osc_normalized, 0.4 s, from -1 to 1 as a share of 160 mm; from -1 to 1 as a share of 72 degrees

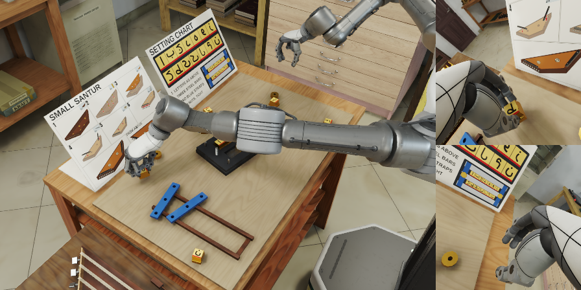R 624 -257 962, 0 -1 -100, 96 -29 0, 40, tips 14 23 134, 26 79 135, 7 79 135, -11 43 71. L 808 428 891, 1 0 -100, -53 -85 0, 20, tips 16 -33 134, 26 -69 135, 7 -69 135, -11 -44 65. Base. Camera 163 1063 1843, 36 -62 -70, -86 -50 0

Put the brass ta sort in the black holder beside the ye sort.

[-0.002, -0.001, 0.001, 0.000, 0.000, 0.000, 0.22, 0.000, 0.000, 0.000, 0.000, 0.000, 0.000, 0.000, 0.000, 0.000, 0.000, 0.000, 0.000, -0.252, -0.313, 0.217, 0.000, 0.000, -0.210, 0.89, 0.001, -0.006, -0.001, 0.000, 0.000, 0.000, 0.000, 0.000, 0.000, 0.000, -0.007, -0.018, 0.000, 0.000, 0.000]
